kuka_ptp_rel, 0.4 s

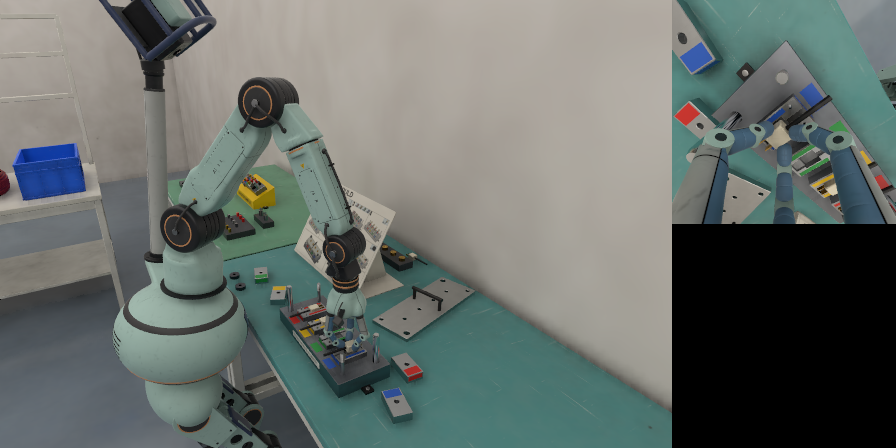R joints 51 26 125 13 24 -171, 232 -320 79, 1 -3 -100, -32 95 -3, 19, tips 0 -22 146, 12 8 145, -13 8 144. Torso joints 280. Base. Camera -212 -1094 765, 44 81 -39, 88 -48 -2

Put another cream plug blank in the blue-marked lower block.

PTP_REL {A1 -0.03, A2 1.12, A3 -0.07, A4 0.60, A5 -1.03, A6 -0.61}
GRIP(3.4)
